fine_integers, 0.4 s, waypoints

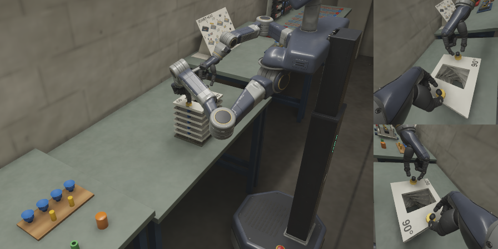R 455 80 243, -17 20 -97, 77 64 -1, 13, tips 15 27 124, 15 67 126, 6 44 74, -10 40 66, -22 39 60. L 455 252 243, -17 -19 -97, -77 64 0, 15, tips 15 -26 124, 15 -68 126, 7 -44 73, -10 -41 65, -22 -39 60. Base. Camera -306 1400 983, 47 -70 -54, -83 -55 -1
45503,8014,24332,-12257,-26241,-1552,1323,1530,2696,12431,1527,6682,12559,617,4357,7440,-997,4038,6610,-2159,3943,5978,45489,25245,24305,12257,-26313,1562,1476,1511,-2621,12425,1495,-6830,12566,652,-4363,7348,-1019,-4057,6524,-2156,-3907,5984,0,0,0

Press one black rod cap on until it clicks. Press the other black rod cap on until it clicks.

45502,8102,23684,-12256,-26235,-1575,1359,1529,2723,12438,1516,6804,12620,611,4349,7441,-1002,4036,6618,-2133,3947,5987,45459,25271,23620,12249,-26318,1566,1412,1526,-2609,12385,1554,-6766,12576,646,-4379,7370,-1024,-4063,6521,-2126,-3887,5996,-5,-5,-2
